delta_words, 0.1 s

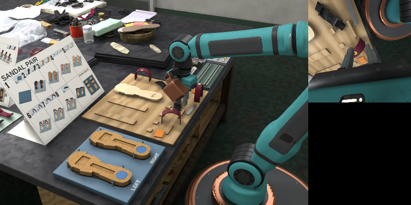R 95 698 1059, -1 100 -1, 78 0 -62, 32. Camera 805, -1 55 83, 100 1 0

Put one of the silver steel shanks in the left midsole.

R right 33 down 19 away 47 ccw 5 tipright 1
